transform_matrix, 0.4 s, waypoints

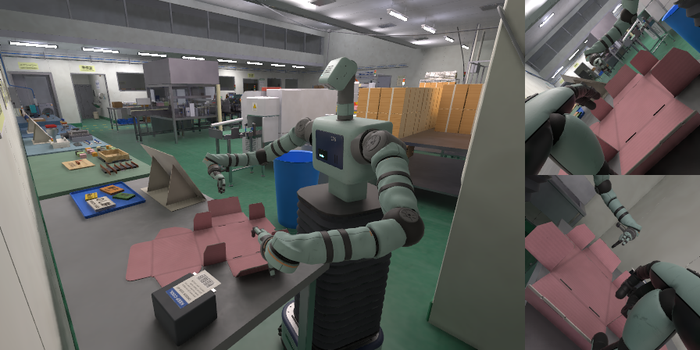R 480 -250 91, 0 42 -91, -1 91 42, 29, tips 13 11 91, 13 68 91, 5 37 63. L 473 259 92, 1 -43 -91, -1 91 -43, 81, tips 13 30 91, 18 -110 90, 3 -106 93. Base. Camera 701 859 545, -34 -89 -31, -93 36 -1
right matrix: -1.000 -0.007 -0.004 0.480 -0.008 0.908 0.418 -0.250 0.001 0.418 -0.908 0.091; gripper: 0.029; thumb: 0.013 0.011 0.091; index: 0.013 0.068 0.091; middle: 0.005 0.037 0.063
left matrix: -1.000 -0.014 0.007 0.473 -0.016 0.905 -0.425 0.259 0.000 -0.425 -0.905 0.092; gripper: 0.081; thumb: 0.013 0.030 0.091; index: 0.018 -0.110 0.090; middle: 0.003 -0.106 0.093
base: 0.000 0.000 0.000

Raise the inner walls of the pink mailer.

right matrix: -1.000 -0.007 -0.004 0.480 -0.008 0.908 0.418 -0.250 0.001 0.419 -0.908 0.091; gripper: 0.048; thumb: 0.014 -0.003 0.099; index: 0.014 0.087 0.095; middle: 0.004 0.050 0.082
left matrix: -1.000 -0.014 0.007 0.473 -0.016 0.905 -0.425 0.259 -0.001 -0.425 -0.905 0.091; thumb: 0.013 0.031 0.089; middle: 0.003 -0.110 0.090
